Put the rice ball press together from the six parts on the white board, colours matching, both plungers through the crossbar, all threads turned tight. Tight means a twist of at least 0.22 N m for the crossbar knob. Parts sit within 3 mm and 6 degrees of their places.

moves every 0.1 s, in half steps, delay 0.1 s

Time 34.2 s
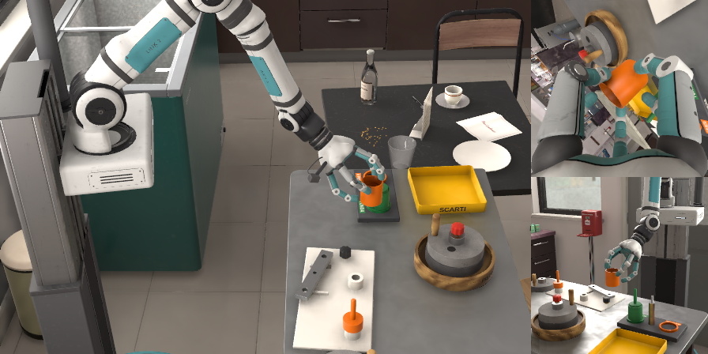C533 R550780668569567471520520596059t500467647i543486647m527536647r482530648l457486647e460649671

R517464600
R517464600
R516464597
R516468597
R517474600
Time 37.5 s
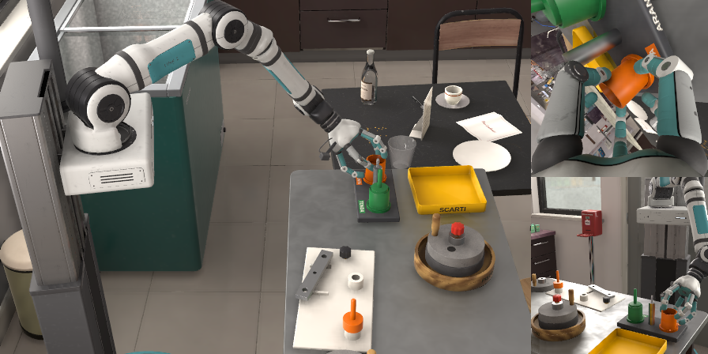C533 R561807728569567472520520596059t500467647i543486647m527536647r482530647l457486647e464688705

R498504499
hold
hold
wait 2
Rt500489500r494508500
Rt500481499r493509500
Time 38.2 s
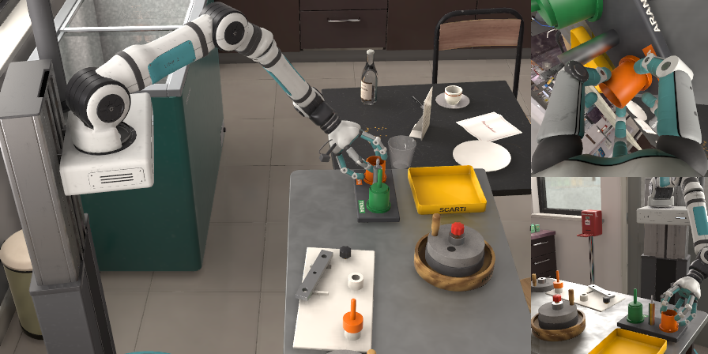C533 R561808728569567472520520596059t500467647i543486647m527536647r482529647l457486647e464689705

Rt500482499r494509500
R497498496t500490500r495506500
Rt500502501r498501500
Rt500506501r499499500
Rr499498499
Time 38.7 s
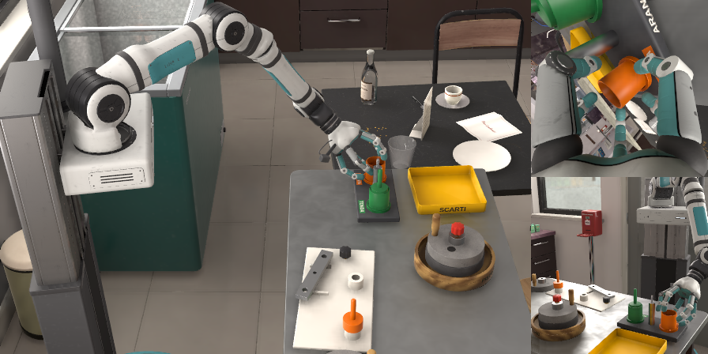C533 R561808728569567472520520596079t500449646i543486647m527536647r474538647l457486647e464689705

Rt500503500
hold
hold
R491482500t500504500i496501500m498497500r502497500l504501500
R480464498t500507500i493502500m496494500r504494500l507502500
R467446482t500505500i490503500m494492500r506492500l510503500
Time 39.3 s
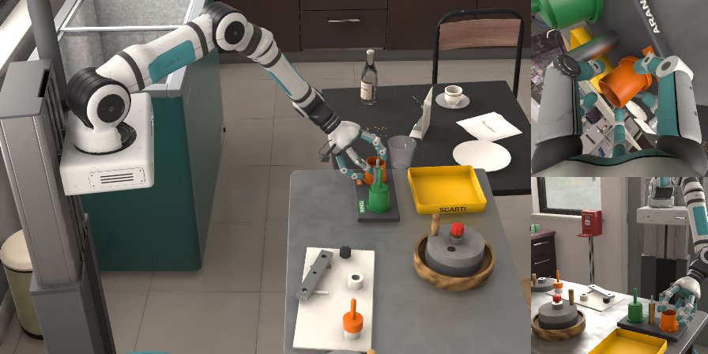C533 R560807728569567472520520596073t500456647i542486647m526536647r474536646l458486647e464688705

R456442456t500505500i495502500m497496500r503496500l505502500
R456450426t500505500i495502500m497496500r503496500l505502500
R460466406t500505498i495502498m497495498r503496498l505502498
R466480395499500497500t500512496i483505494m489486494r510486494l517505494
R469488393t500501500i499500500m499500500r500500501l501500500
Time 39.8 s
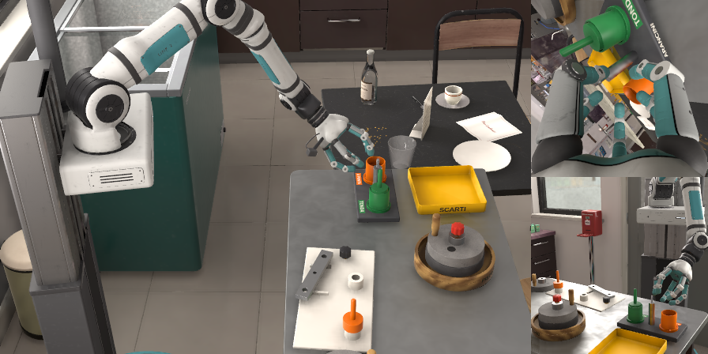C533 R551795715569567472520520596054t500465646i533489646m521528646r479528646l467489646e460668699

R470494391500500496500t500505499i493502498m496495498r504495498l507502498
R473496390500500496500t500495502i508498503m505506503r496506503l492498503
R473498390500500496500
R474496388
R473496390497500496500
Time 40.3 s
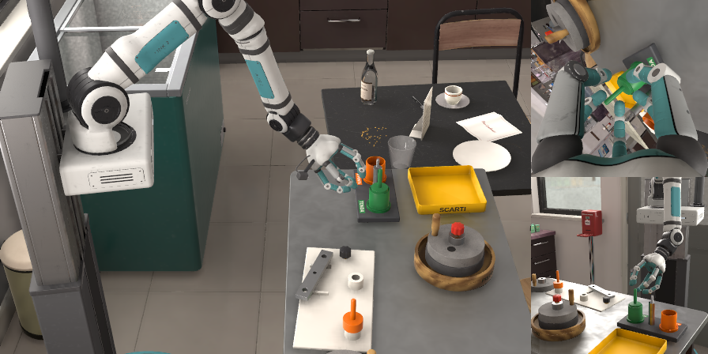C533 R544793686572564473520519596048t500467646i529491646m518525646r482525646l471491646e462659686

R475498391498500495500
R475498391
R474498388500500496500
R473498390
R473498390500500496500
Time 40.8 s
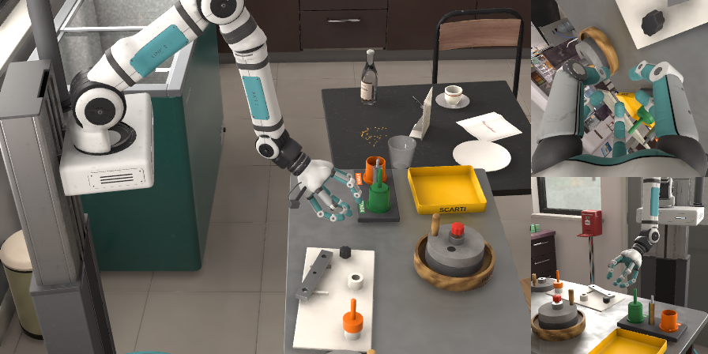C533 R537793657574562473520518596052t500466646i532490647m520527647r480527646l468490647e466656668

R475496391
R473498390499500497500
R473496390498500495500
R473498390
R475498391500500496500
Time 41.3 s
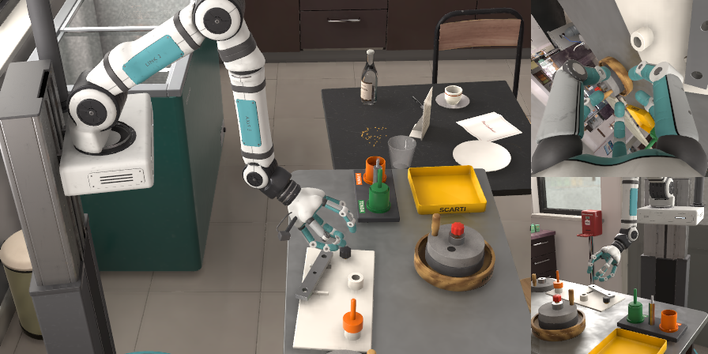C533 R531793628576559473520518596052t500466646i532490647m520527647r480527646l468490647e467655646

R475498391
R473498390499500497500
R472498392499500497500
R474498397499500497500
R478498406499500497500
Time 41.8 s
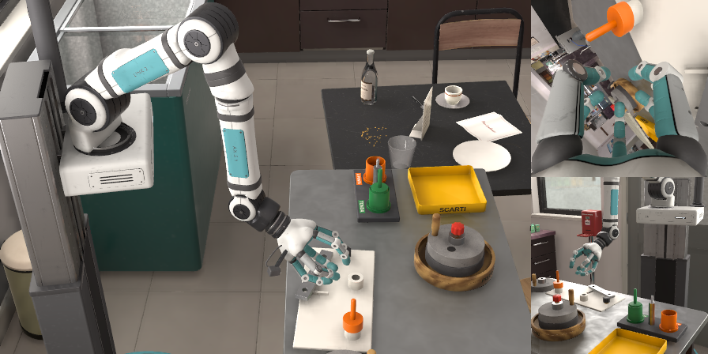C533 R525792599578557473520517596052t500466646i532490647m520527647r480527646l468490647e461656622

R482498429
R489496453
R494496478500500500500
hold
hold
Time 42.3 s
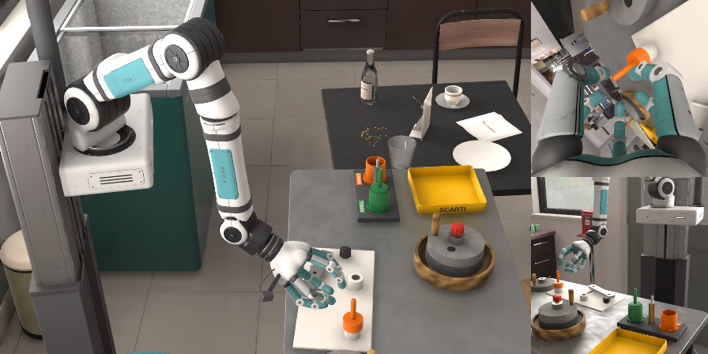C533 R521792582579556474520517596052t500466646i532490647m520527647r480527646l468490647e455657610

hold
hold
hold
R498498504
hold
hold
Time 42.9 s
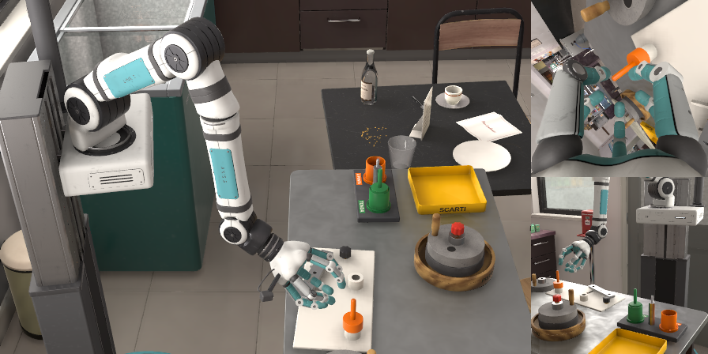C533 R521792583578556474520517596052t500466646i532490647m520527647r480527646l468490647e455657611

hold
R508508498
R521516495
R533526490
R536530488
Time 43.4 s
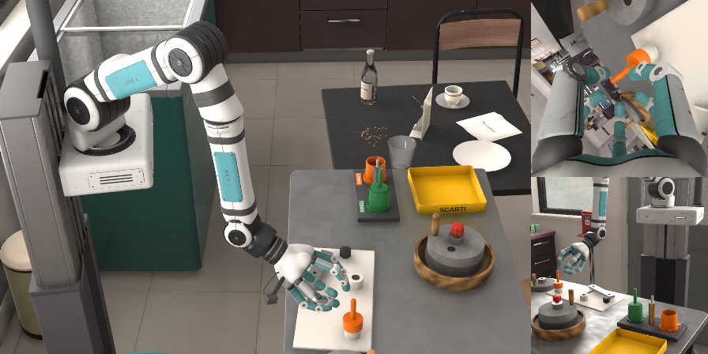C533 R524795582578556474520517596052t500466646i532490647m520527647r480527646l468490647e457659610

R532526488
R523518492
R511508497
hold
hold
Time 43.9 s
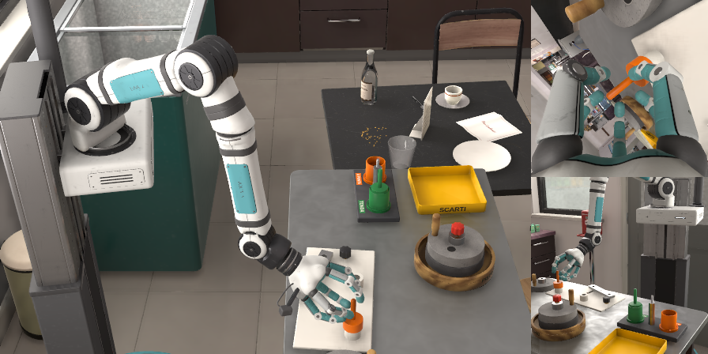C533 R531800580578556474520517596052t500466646i532490647m520527647r480527646l468490647e461666610

hold
Rt500511503r505493501
hold
Rt500511502
Rt500515498r505493501
Rr505493500
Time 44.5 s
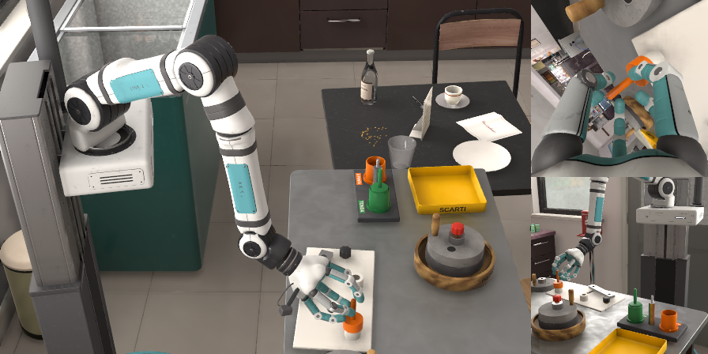C533 R531800580578556474520517596039t500477649i532490647m520527647r485521648l468490647e461666610

Rr505493500
Rr506492498
hold
hold
Rt500500499r503496499
